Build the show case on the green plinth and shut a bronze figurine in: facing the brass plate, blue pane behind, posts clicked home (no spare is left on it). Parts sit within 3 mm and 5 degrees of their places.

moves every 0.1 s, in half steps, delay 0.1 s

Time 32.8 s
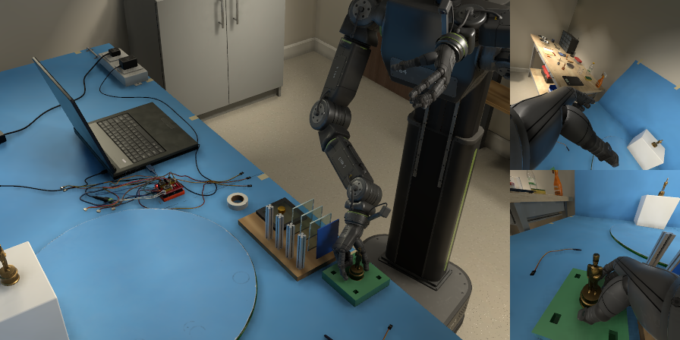C536 R562775522528582450414499450035t511506605i513570605m505537562r492533555l482533550e554727628 L574642521408536486481488597080t513510603i518411604m503411605r489410602l476412586e680622528

R498442516t502510500i500489500e473494513
R498420513t502512500i500495500e469488509
R492400514t501504500i500496500e461484509
R471396526498498499500t500503500e450482521
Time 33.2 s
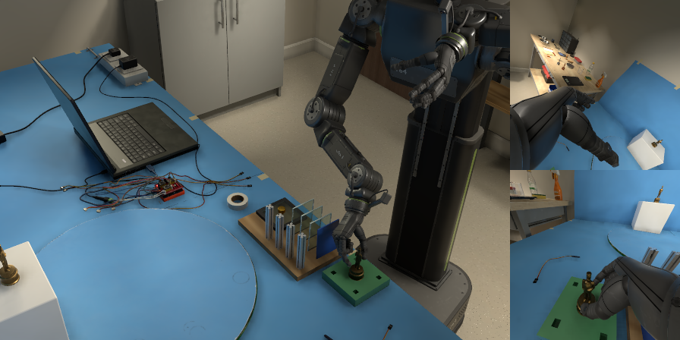C536 R561764524527582450413499450020t513516605i513561605m505537562r492533555l482533550e550727631 L574642522408536486481488597080t513510603i518411604m503411605r489410602l476412586e680622528

R445408541497498498500t500499500e439482540
R417434559495498496500t500507499i500493499m500500499r500501499e430480562
R400456568494498495500t500501500i500499500m500499500r499500500e426478577
R392472572494498495500t501507499i501493499m500500499e427472586
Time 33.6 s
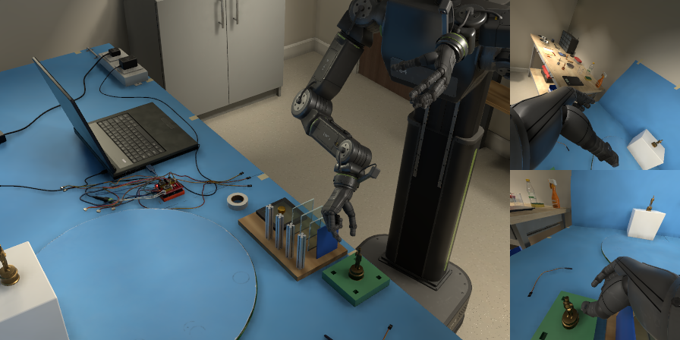C536 R552750530529581449414499449015t513519604i513557605m505537562r492534555l482533550e541724636 L574642521408536486481488597080t513510603i518411604m503411605r489410602l476412586e680622528

R390478573494498495500t500499500i500503500m500500501r500500501e432468589
R392482572494498495500e438462588
R395484572494498495500
R400488568494498495500
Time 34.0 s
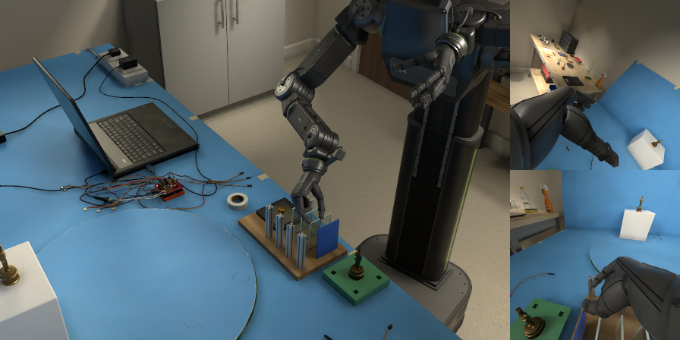C536 R534747542532578446414499448015t513520604i513558605m505537562r492534556l482533550e529719651 L574642522408536486481488597080t513510603i518411604m503411605r489410602l476412586e680622528

R407492563495498496500
R416498557495498496500
R422502552495498496500
R427508548
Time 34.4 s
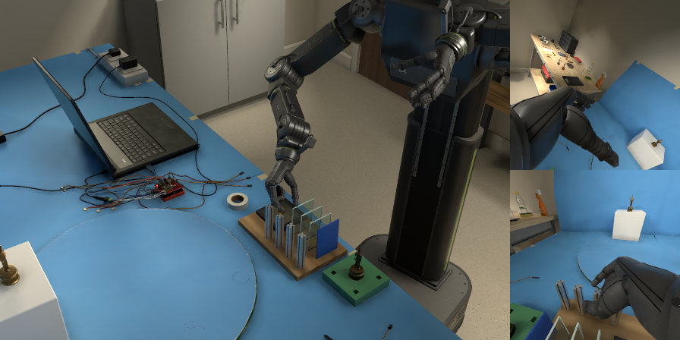C536 R518746552534576445415500447016t513519604i513559605m505537563r492534556l482533550e522712663 L574642522408536486481488597080t513510603i518411604m503411605r489410602l476412586e680622528

R435510544497500498500
R455510531497500498500
R477504518
hold
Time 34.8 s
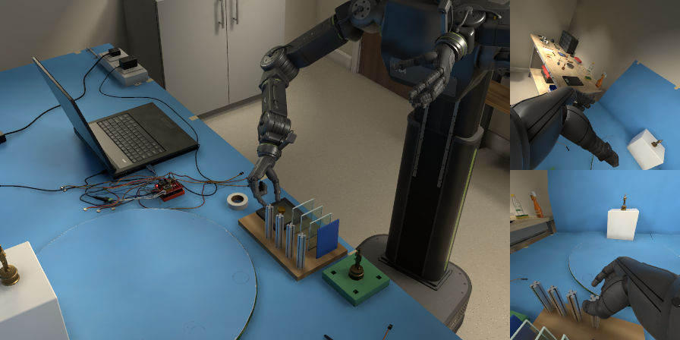C536 R508747558536574443415500447016t513519604i513559605m505537563r492534556l482533550e519707670 L573642522408536486481488597080t513510603i518411604m503411605r489410602l476412586e680622528

hold
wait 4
R504500501
Re495496496
hold
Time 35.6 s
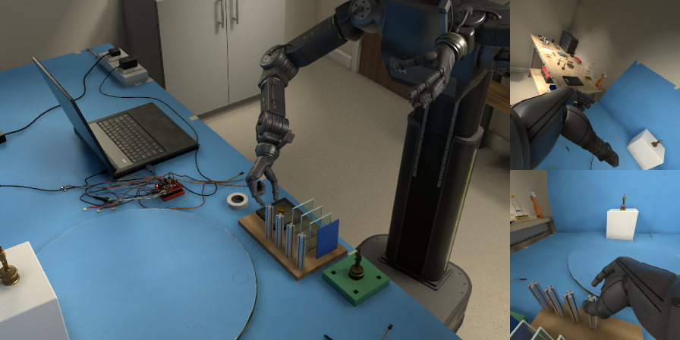C536 R508747559536574443415500447016t513519604i513559605m505537563r492534556l482533550e518707671 L573642522408536486481488597080t513510603i518411604m503411605r489410602l476412586e680622528

hold
hold
hold
hold
hold
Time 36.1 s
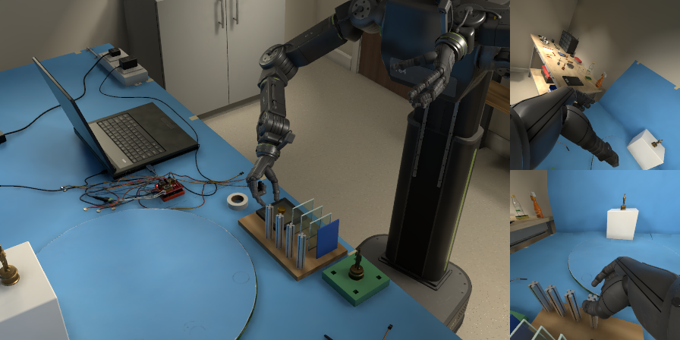C536 R508748558536574443415500447016t513519604i513559605m505537563r492534556l482533550e518706671 L573642522408536486481488597080t513510603i518411604m503411605r489410602l476412586e680622528

hold
R502512501
R502528501
R502538501
R500538500
R502528501
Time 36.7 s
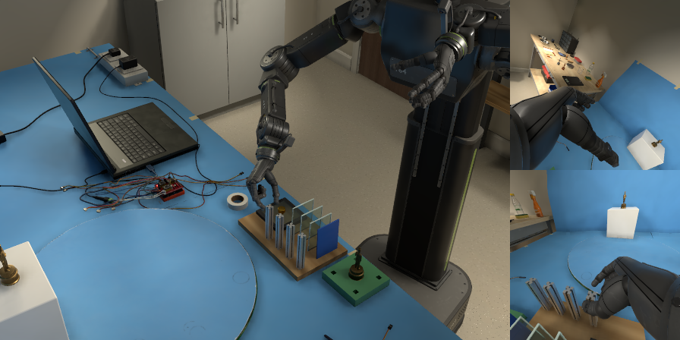C536 R508751558536574443415500447016t513519604i513559605m505537563r492534556l482533550e519708670 L573642522408536486481488597080t513510603i518411604m503411605r489410602l476412586e680622528

R500514503
hold
Rt500502500i499499500
Rt500504500i499497500
hold
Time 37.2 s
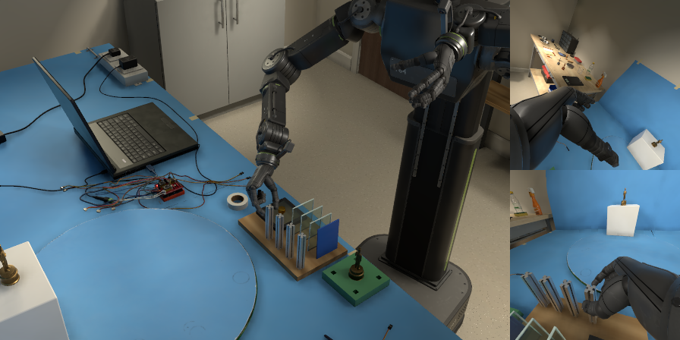C536 R508755559536574443415500447016t513519604i513559605m505537563r492534556l482533550e520709670 L573642522408536486481488597080t513510603i518411604m503411605r489410602l476412586e680622528

Rt500504500i500496500
Rt500503500i500496500
Rt500503500i500496500
Rt500503500i501496500
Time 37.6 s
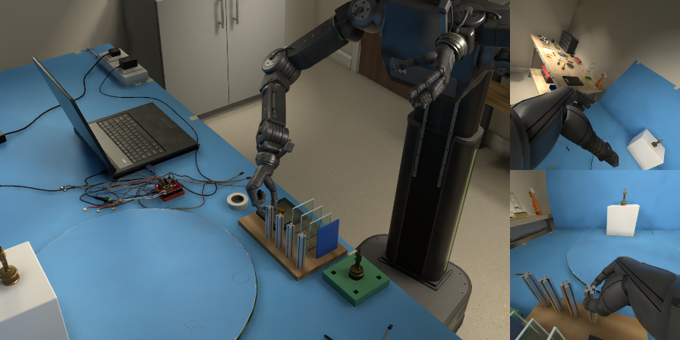C536 R508755559536574443415500447009t513524604i513555605m505537563r492534556l482533550e520709670 L573642522408536486481488597080t513510603i518411604m503411605r489410602l476412586e680622528

Ri501496500
Rt500503500i501496500
Rt500501500i500496500
Rt500504499i500496499m500500499
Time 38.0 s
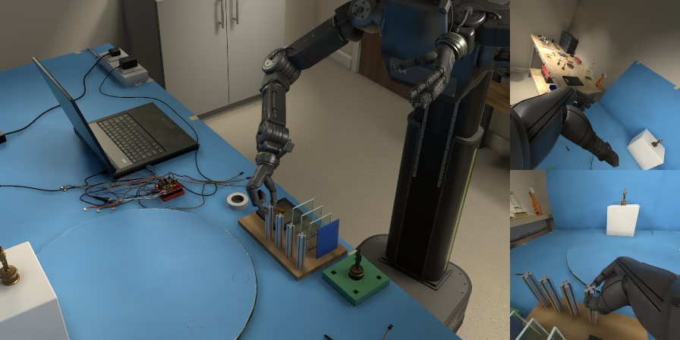C536 R508755558536574443415500447005t513526604i513551606m505537563r492534556l482533550e520709670 L573642522408536486481488597080t513510603i518411604m503411605r489410602l476412586e680622528

Rt501509497i501491497m500500497r500500498l501501498
Rt501515495i502487495
Rm500500497r500500497
Ri502486495m500500497l500500498
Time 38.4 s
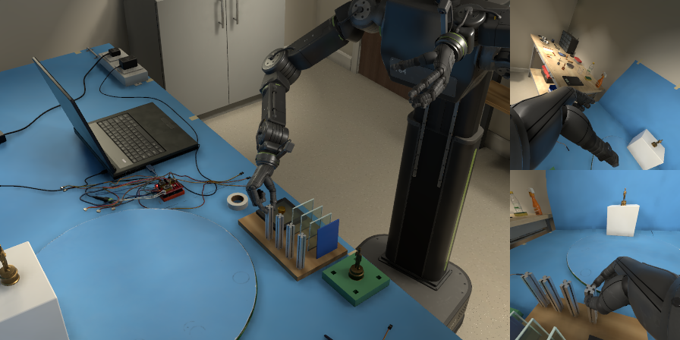C536 R508755558536574443415500447003t513528604i513550605m505537560r492534554l482533548e520709670 L573642522408536486481488597080t513510603i518411604m503411605r489410602l476412586e680622528

Rr500500498
Rt502514496m500500497r500500498l500500498
Rr500500498l500500498
hold
R502490501m500500498r500500498l500501498
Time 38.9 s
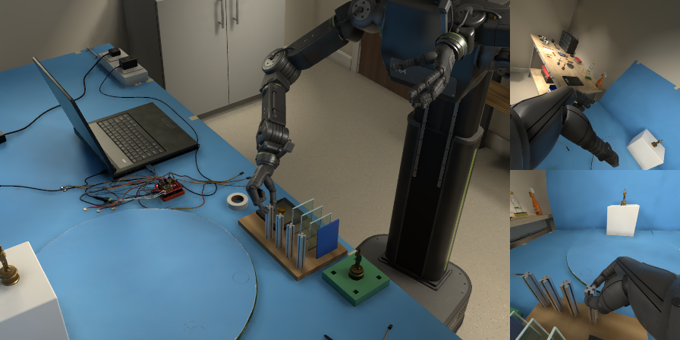C536 R508755558536574443415500447003t513528604i513550605m505537557r492534551l482533546e520709670 L573642522408536486481488597080t513510603i518411604m503411605r489410602l476412586e680622528

R502472501
R502440501
R502404501m500500498r500501498l500501499
R502378501
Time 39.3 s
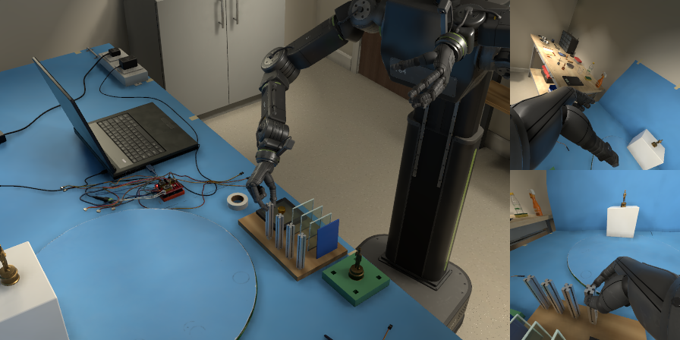C536 R508751558536574443415500447003t513528604i513550605m505537555r492534549l482534544e519708670 L573642522408536486481488597080t513510603i518411604m503411605r489410602l476412586e680622528

R502364501e465444504
R507360498e465444497
R516362492t501514495m500501499r499501499e469450488
R536382474497498500500
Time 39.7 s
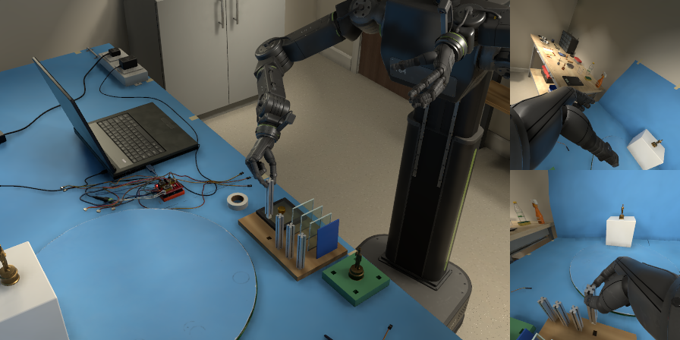C536 R508730558535574443415500447003t513528604i513550605m506537553r492535548l482535543e514700672 L573642522408536486481488597080t513510603i518411604m503411605r489410602l476412586e680622528

R564412453492498501500
R588450433489498502500
R602480421486498502500
R609500416483498503500
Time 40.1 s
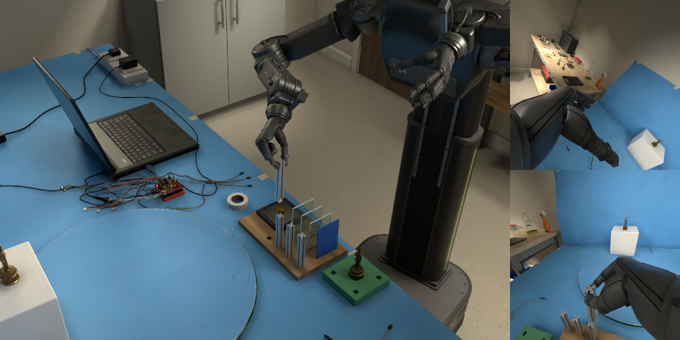C536 R516714552535572441415498447003t512528604i513550605m506538552r491535547l482535543e512699664 L573642522408536486481488597080t513510603i518411604m503411605r489410602l476412586e680622528

R611510415483498503500e547560405
R610516417483500503500e553556410
R604522422486500502500
R594534430486500502500
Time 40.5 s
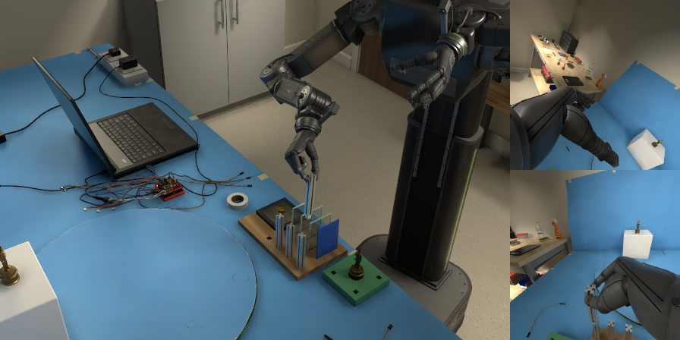C536 R534715537535568435416492446003t512528604i513550605m506538552r491535547l482535543e519709649 L574642522408536486481488597080t513510603i518411604m503411605r489410602l476412586e680622528

R582548439486498502500
R568562451486498502500
R553568462486500502500
R543574472489500502500e554540487
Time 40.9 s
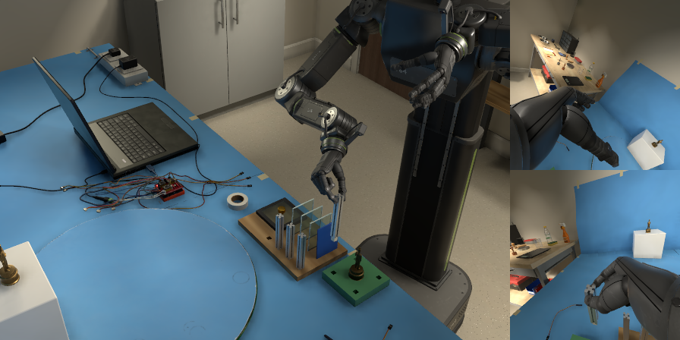C536 R550723525535562430417486447003t512528604i513550605m506538552r491535547l482535543e533719638 L574642522408536486481488597080t513510603i518411604m503411605r489410602l476412586e680622528

R537576477489500502500e550534492
R533578479492500501500
R533578479492500501500
R533578479492500501500
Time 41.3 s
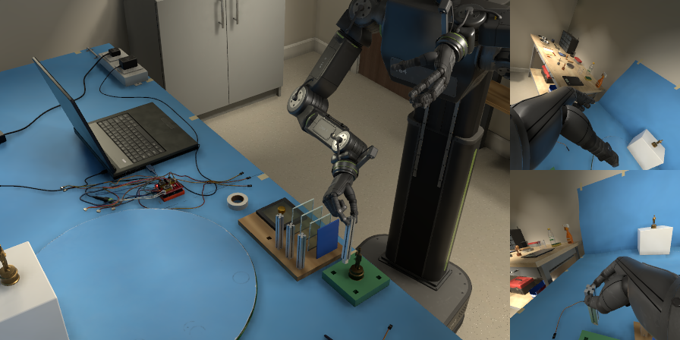C536 R555734521534559427417483447003t512528604i513550605m506538552r491535547l482535543e539723637 L574642522408536486481488597080t513510603i518411604m503411605r489410602l476412586e680622528

R531576478489500502500
R526564484
R516540492
hold
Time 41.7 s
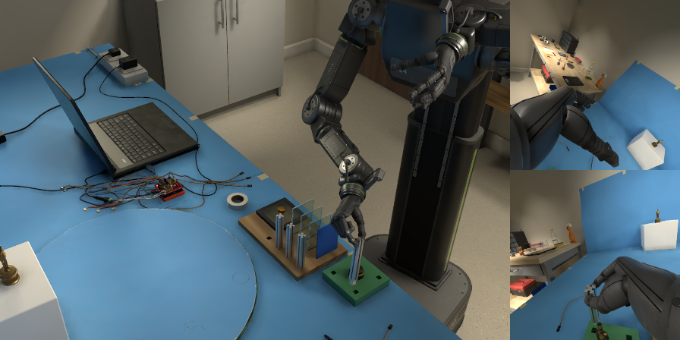C536 R560747517534555424417480448003t512528604i513550605m506538552r491535547l482535543e550729636 L574642522408536486481488597080t513510603i518411604m503411605r489410602l476412586e680622528

hold
hold
hold
hold
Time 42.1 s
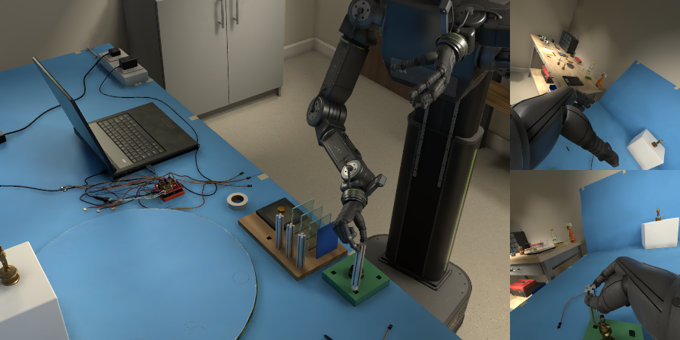C536 R561749516534555423417479448003t512528604i513550605m506538552r491535547l482535543e552729636 L574642522408536486481488597080t513510603i518411604m503411605r489410602l476412586e680622528

hold
hold
R498496503
hold
hold
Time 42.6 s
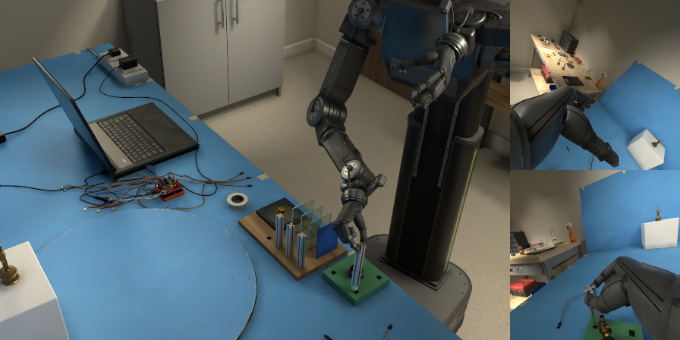C536 R561749516534555424417479448003t512528604i513550605m506538552r491535547l482535543e552729636 L574642522408536486481488597080t513510603i518411604m503411605r489410602l476412586e680622528

hold
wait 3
R500504503492498497500
R501512506488498493500
R502516507488498493500
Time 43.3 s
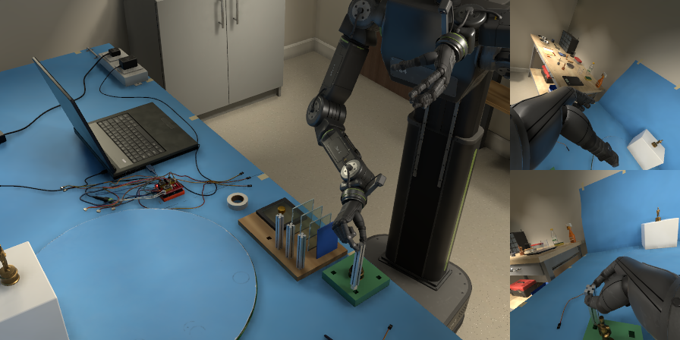C536 R561749516535553423417479448003t512528604i513550605m506538552r491535547l482535543e553730637 L574642522408536486481488597080t513510603i518411604m503411605r489410602l476412586e680622528

R502514507
R501508508e504504505
R502504511e498502506
R501500513e496502509
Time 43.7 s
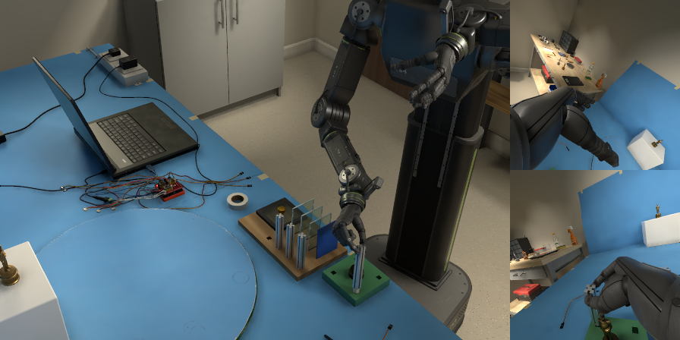C536 R561751517537549421417479449003t512528604i513550605m506538552r491535547l482535543e555731638 L574642522408536486481488597080t513510603i518411604m503411605r489410602l476412586e680622528

R502500511501500498500e494500505
R500496497511500498500t503514495r500501500
R497494480522500497500
R495492469531500495500
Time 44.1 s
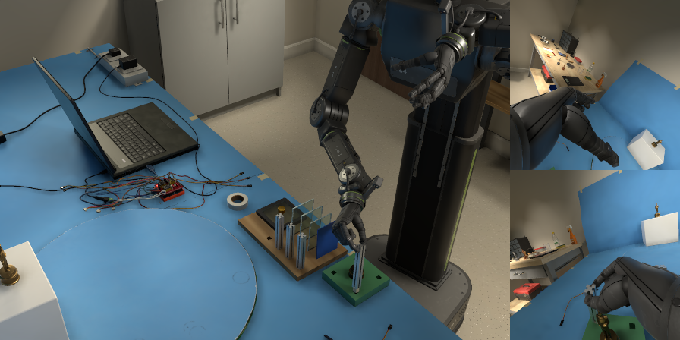C536 R562751518537550421417480448003t512528604i513550605m506538552r491536547l482535543e553731638 L574642522408536486481488597080t513510603i518411604m503411605r489410602l476412586e680622528

R493494465536500494500
R494492464538500496500
R495492466536500494500
R496494475525498496500
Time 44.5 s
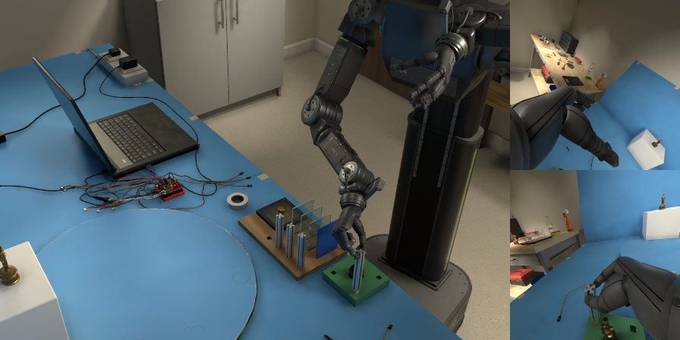C536 R561751512538563432416492446003t513528604i513550605m506538552r491536547l482535543e547725628 L574642521408536486481488597080t513510603i518411604m503411605r489410602l476412586e680622528

R499498484514498498500
R499500494
hold
hold
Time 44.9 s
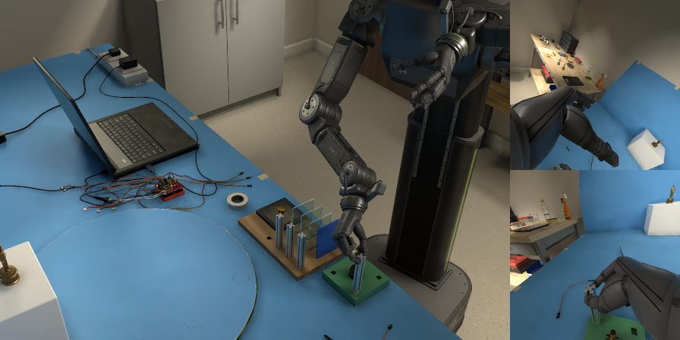C536 R560751509539569440416500445003t513528604i513550605m506538552r491536547l482535543e546720622 L574642521408536486481488597080t513510603i518411604m503411605r489410602l476412586e680622528

hold
R499502502
R497508500501500498500
R497512500
R497512500502498497500
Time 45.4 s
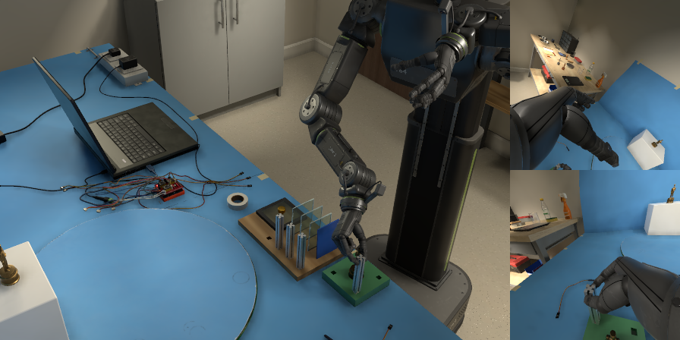C536 R560752508539569440416500445003t513528604i513550605m506538552r491536547l482535543e546720622 L574642522408536486481488597080t513510603i518411604m503411605r489410602l476412586e680622528

R499504502
R499500502t501510497i502490496
R499498502t500504499i500497499
Rt500499500i500501500
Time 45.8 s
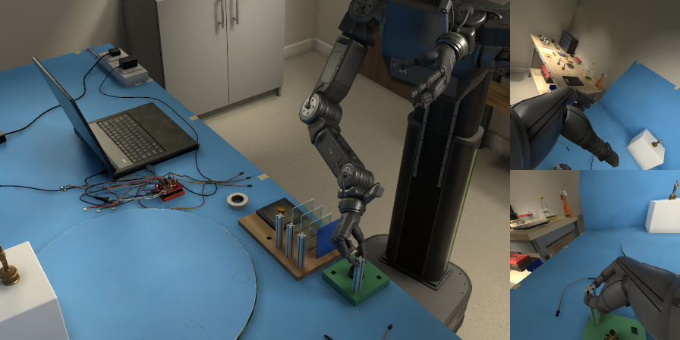C536 R560753508541569441417502445003t514528604i513550605m506538552r491536547l482535543e546720621 L574641522408536486481488597080t513510603i518411604m503411605r489410602l476412586e680622528

Ri500502500
Rt500499500i500502500
Rt500498500i499503500
Rt500495500i499506500m500500501r500499501l500499501
Rt500493500i500507500m500497503r500500503l500500502
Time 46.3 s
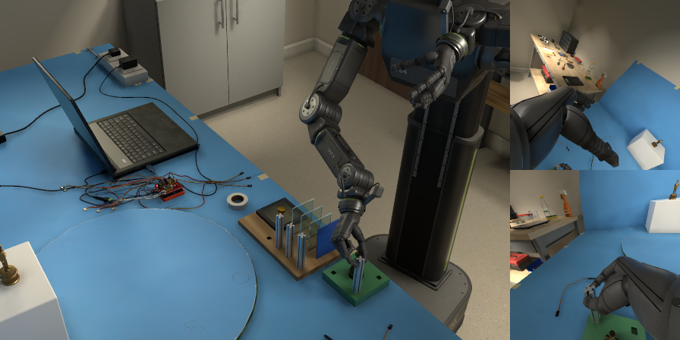C536 R560753508541570441417502444007t513525604i513552605m506538552r491536547l482535543e546720621 L574642522408536486481488597080t513510603i518411604m503411605r489410602l476412586e680622528

Rt500495500i500505500m500497505r500498505l500499503
Rt500498500m500500505r500499503
Rm500500505r500498504l501498504
Rm500501505
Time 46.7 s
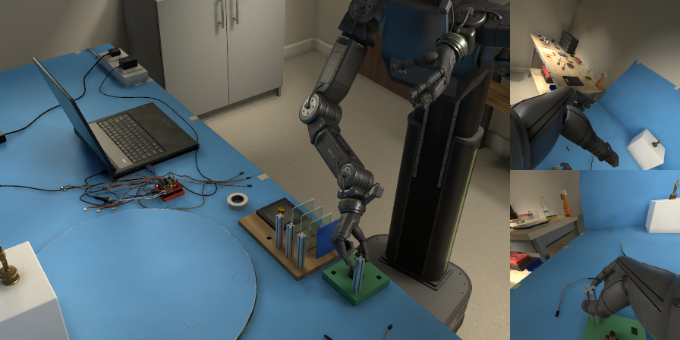C536 R560753508541570441417502444015t513519604i513559605m506536558r491534551l481534546e546720621 L574642522408536486481488597080t513510603i518411604m503411605r489410602l476412586e680622528

R500498503r500499503l501499503
hold
Rl500500501
hold
Rr500501501
R500488503e492492497
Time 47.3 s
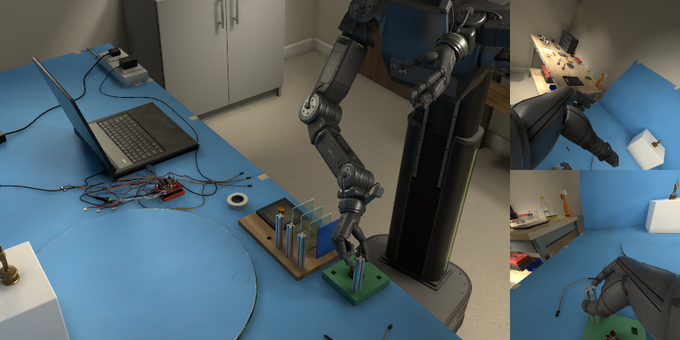C536 R560753508541570441417502444016t513519604i513559605m506537562r491533555l482533550e546720621 L574642522408536486481488597080t513510603i518411604m503411605r489410602l476412586e680622528

R500468503e485488497
R481458519e469488512
R450462548502502501500e448490541
R419474577503502502500
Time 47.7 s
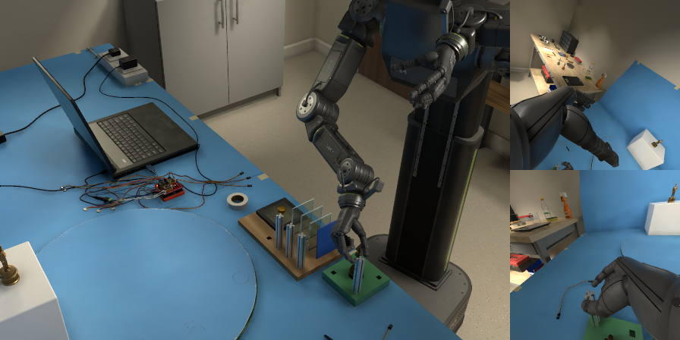C536 R558748509541570441417502445015t513519604i513559605m506537562r492534556l482533550e543718622 L574642521408536486481488597080t513510603i518411604m503411605r489410602l476412586e680622528

R401482594
R395488599502500504500
R395490599502500504500e429474597
R399492597502500504500e433468595
